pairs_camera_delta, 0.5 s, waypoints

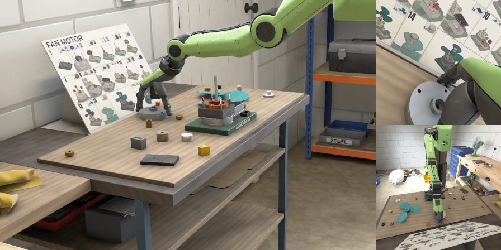R -103 -46 1748, 4 96 28, -80 -14 58, 96, tips 15 -12 123, 24 104 125, 6 106 126, -10 40 66. Base. Camera 491, -4 -96 -29

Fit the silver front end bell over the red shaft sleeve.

position x=+0 y=+0 z=+0 grip=-6 thumb thumb_x=+0 thumb_y=+7 thumb_z=+1 index index_x=+0 index_y=-1 index_z=+0 middle middle_x=+0 middle_y=-8 middle_z=+0 ring ring_x=+0 ring_y=+0 ring_z=+0 | base forward=+0 left=+0 turn_left=+0.0
